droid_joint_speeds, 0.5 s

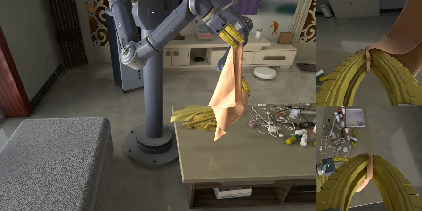R joints 57 20 -32 102 84 -101 -143, 719 -59 1145, 55 55 -63, 70 -71 0, 0. L joints 57 31 -98 94 -8 -57 -65, 710 87 829, 89 -29 -35, -31 -95 -2, 0. Camera 1270 -849 1455, -68 48 -56, 58 82 -1

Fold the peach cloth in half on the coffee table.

[-0.23, 0.05, 0.14, -0.16, -0.11, 0.27, -0.47, 1.00, 0.63, 0.23, -0.50, -0.07, 0.22, 1.13, -0.50, 1.00]
